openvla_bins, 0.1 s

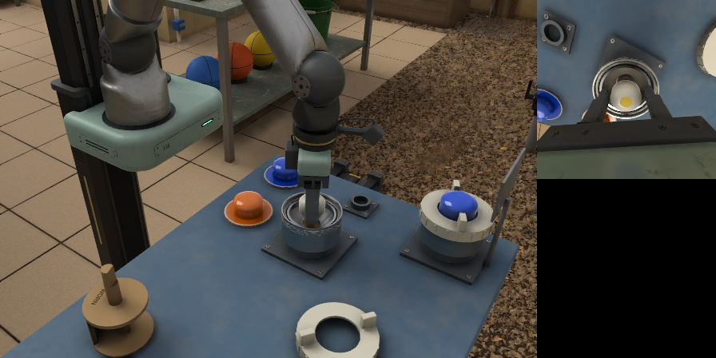R 72 43 849, 1 83 56, -9 56 -82, 54. Camera 606, -1 -83 -56

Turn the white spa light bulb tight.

128 128 128 128 93 104 126
